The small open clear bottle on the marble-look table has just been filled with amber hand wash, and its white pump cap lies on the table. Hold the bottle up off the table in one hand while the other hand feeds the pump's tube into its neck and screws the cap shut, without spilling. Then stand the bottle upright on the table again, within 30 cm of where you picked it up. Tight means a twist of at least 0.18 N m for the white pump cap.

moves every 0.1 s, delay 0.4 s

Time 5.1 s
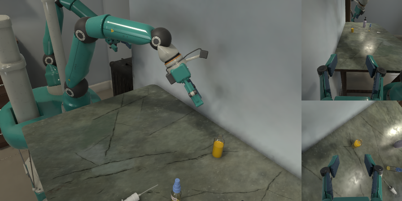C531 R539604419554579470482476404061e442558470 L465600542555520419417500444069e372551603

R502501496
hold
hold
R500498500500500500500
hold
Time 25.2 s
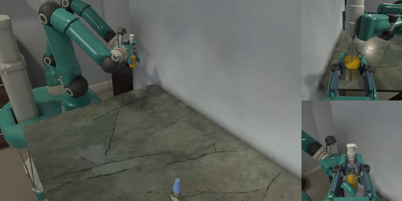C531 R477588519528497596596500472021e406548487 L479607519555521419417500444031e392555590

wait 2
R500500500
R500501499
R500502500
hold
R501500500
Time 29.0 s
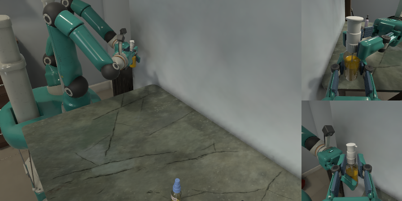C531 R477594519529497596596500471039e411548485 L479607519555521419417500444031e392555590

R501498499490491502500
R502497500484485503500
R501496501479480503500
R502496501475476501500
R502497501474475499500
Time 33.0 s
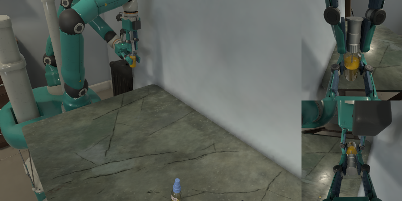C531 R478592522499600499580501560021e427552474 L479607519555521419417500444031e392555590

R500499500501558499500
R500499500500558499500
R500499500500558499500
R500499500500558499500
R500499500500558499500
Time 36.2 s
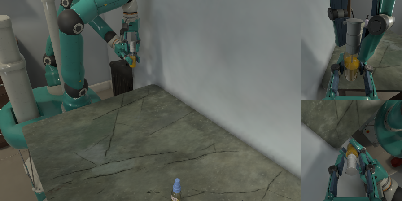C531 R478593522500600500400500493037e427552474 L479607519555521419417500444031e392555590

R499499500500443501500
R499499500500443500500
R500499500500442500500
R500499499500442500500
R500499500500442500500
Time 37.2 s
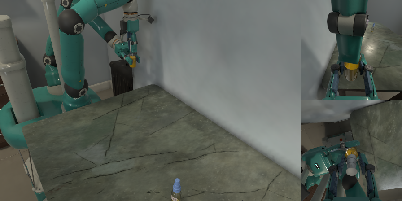C531 R478593522500600500550500413037e427552474 L479607519555521419417500444031e392555590

R499499499500442500500
R500499499500442500500
R500499500500442500500
R500498500500442500500
R499499500500443500500
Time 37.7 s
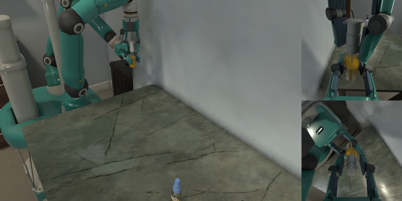C531 R478593522500600500599500512037e427552474 L479607519555521419417500444031e392555590

R500499500500443500500
R500499500500442500500
R500499500500446500475
R499499500500466500500
R499499500500487500500
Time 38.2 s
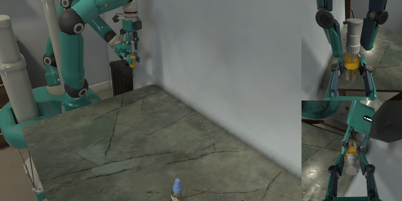C531 R478593522500600500548500588037e427552474 L479607519555521419417500444031e392555590

hold
hold
hold
R500498500500504500500
R500498500500525500500
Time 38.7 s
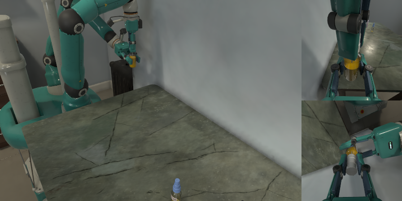C531 R478593522500600500476500597021e427552474 L479607519555521419417500444031e392555590

R500499500500547500500
R500499500500558499500
R500499500500560499500
R500499500500560499500
R500499500500560500500
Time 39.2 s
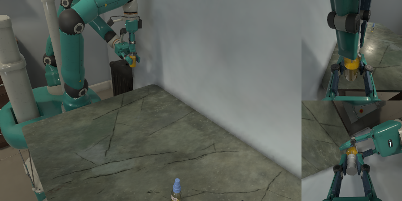C531 R478593522500600500491500600021e427552474 L479607519555521419417500444031e392555590

R500499500500561500500
R500499500500561499500
R500499500500560499500
R500499500500560499500
R500499500500561499500
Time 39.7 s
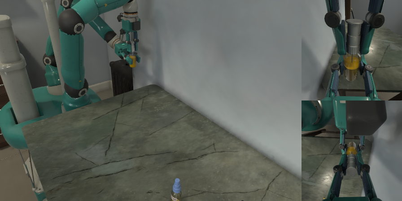C531 R478593522499600499589501545021e427552474 L479607519555521419417500444031e392555590

R500499500500561499500
R500499500500560499500
R500499500500560499500
R500499500500560499500
R500499500500560499500
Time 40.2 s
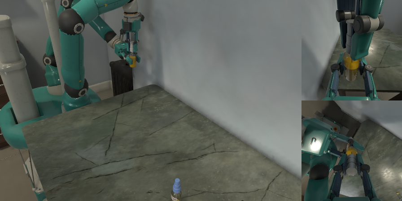C531 R478593522499600500586500449021e427552474 L480607519555520419417500444031e392555590

R500499500500561499500
R500499500500561500500
R500499500500560500500
R500498500499556499500
R501498500499536499500
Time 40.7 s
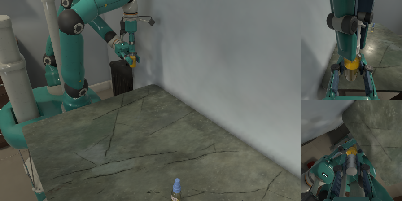C531 R478594522500600500482500402021e427552474 L480607519555520419417500444031e392555590

R501499500500515500500
R500498500
hold
L500499500500498500525
hold
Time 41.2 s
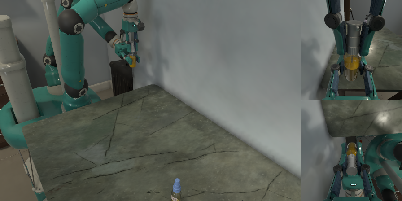C531 R478594522500600499414499448021e427552474 L479607519554521418417499445031e392556590

hold
hold
hold
hold
L499498501
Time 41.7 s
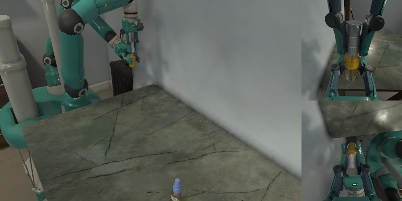C531 R478594522500600500413500451021e427552474 L479607519554521419417499444035e392555590

L495497506
L490495513500500499506
L485493521
R501499499 L482492526500500500508
R505500492 L481492528
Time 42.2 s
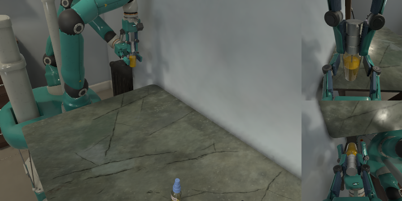C531 R478593522500600500413500452021e427552474 L479607520555521419418499443056e391555591

R510500483 L482492527
R516500473 L486494521
R521501466 L490495514
R525501461 L495497507
R526501459
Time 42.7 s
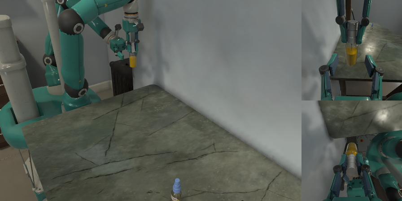C531 R479594519500600500413499451021e427552473 L471604532556520419418500443064e380552599

R526502458
R526502458 L500499499
R526501458
R526501458
R527502458
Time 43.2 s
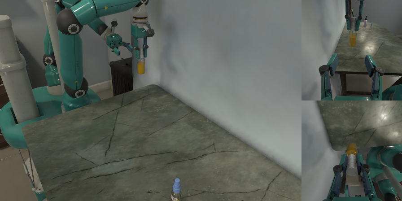C531 R490595502499600501413500452021e426552474 L467603538555520419418500443064e376552601

R527502459
R526502459
R526502458
R527502458 L500499500500500500503
R527504459 L500499500500500500503
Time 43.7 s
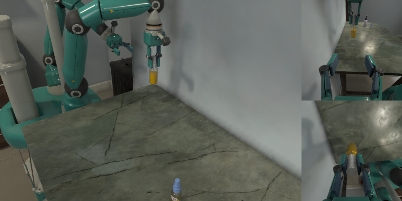C531 R505596478499600501413500452021e437554476 L467603537555520419418500443064e376552601

R525511462
R521521466
R515533477
R508541488
R503539496
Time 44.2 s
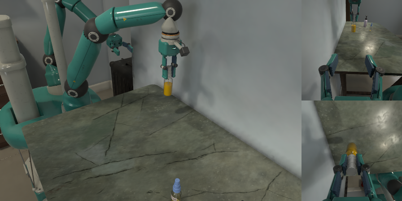C531 R519599456500600500413500451021e455563473 L467603537555520419418500443067e376552601

R500532500
R500522501
R499513500
R499509500
R500507500
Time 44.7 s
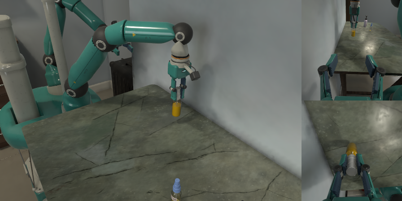C531 R524616447499600500413499451021e457566470 L467603537555520419418500443067e376552601

hold
R500500500
hold
hold
R500499500500500500525
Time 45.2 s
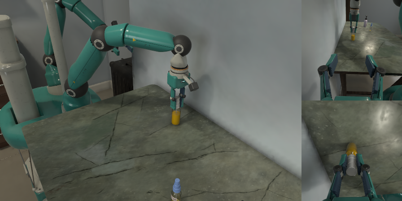C531 R524625447500600500413500451021e456566469 L467603537555520419418500443067e376552601

hold
hold
hold
hold
hold
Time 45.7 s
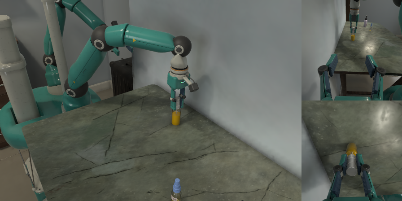C531 R525625447500600500413500451025e456566469 L467603537555520419418500443067e376552601

R500492500
R499481500
R499468500500500500506
R499457500
R492455504500500500510
